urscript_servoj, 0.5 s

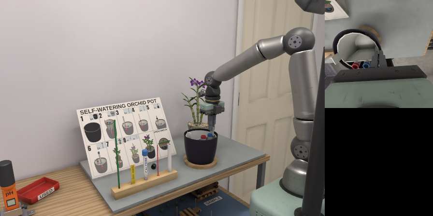R joints -4 6 14 116 -1 58 -161, 424 115 167, 0 0 -100, -1 -100 0, 2. Torso joints 503. Base. Camera -411 906 562, 82 -51 -25, -54 -84 -2
servoj([-0.0614, 0.1004, 0.2417, 2.0288, -0.0228, 1.0138, -2.8178])
rq_move(250)
set_torso([0.503])
set_base([0.000, 0.000, 0.0000])

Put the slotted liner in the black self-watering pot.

servoj([-0.0615, 0.1016, 0.2418, 2.0268, -0.0229, 1.0140, -2.8172])
rq_move(208)
